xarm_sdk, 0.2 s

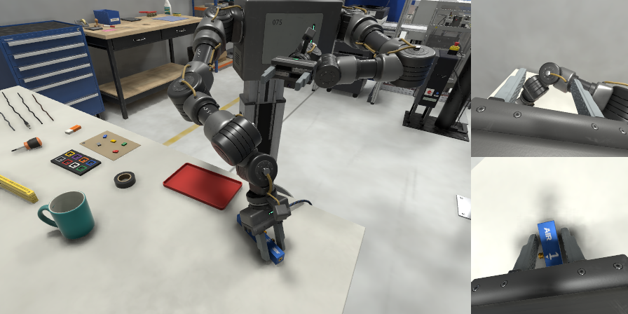R 729 -248 18, 39 16 -91, 37 -93 0, 39. L 508 -186 347, 76 -65 -4, -65 -76 0, 75. Camera 1089 -442 560, -79 21 -57, 23 97 3
right.set_servo_cartesian([728.9, -247.5, 17.6, -179.9, -24.7, 21.6])
right.set_gripper_position(301)
left.set_servo_cartesian([508.3, -185.8, 346.5, -177.1, -87.6, -43.3])
left.set_gripper_position(577)

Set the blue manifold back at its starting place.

right.set_servo_cartesian([728.9, -247.8, 17.7, -180.0, -24.6, 21.6])
right.set_gripper_position(0)
left.set_servo_cartesian([508.3, -185.9, 346.6, -176.9, -87.6, -43.5])
